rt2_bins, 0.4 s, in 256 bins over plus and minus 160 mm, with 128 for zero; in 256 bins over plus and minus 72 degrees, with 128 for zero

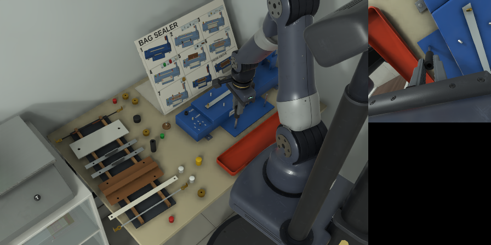R 349 -120 114, 0 0 -100, 94 -35 0, 17. Base. Camera -176 714 1185, 44 -47 -76, -73 -68 0

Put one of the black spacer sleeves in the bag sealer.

0 128 128 121 128 128 128 255 128 128 128
